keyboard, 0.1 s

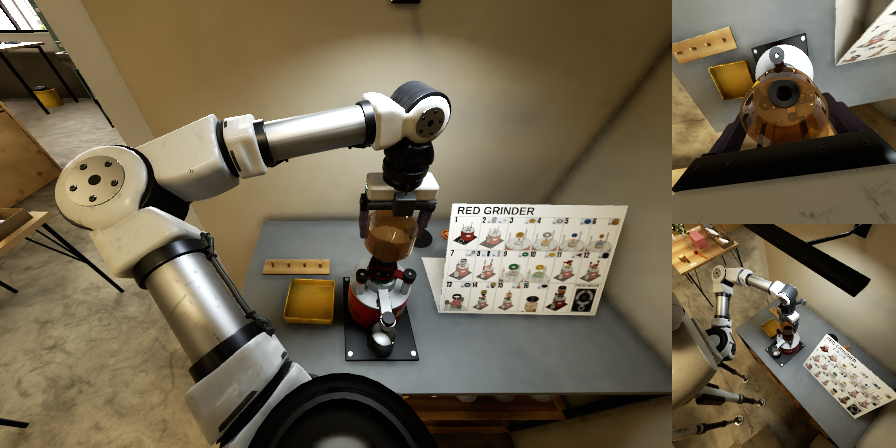R 108 335 331, 0 100 0, 100 0 0, 98. Base. Head 4 44. Camera 629, 0 69 72, 100 0 0

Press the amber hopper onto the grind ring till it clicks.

> f2 s1 x10
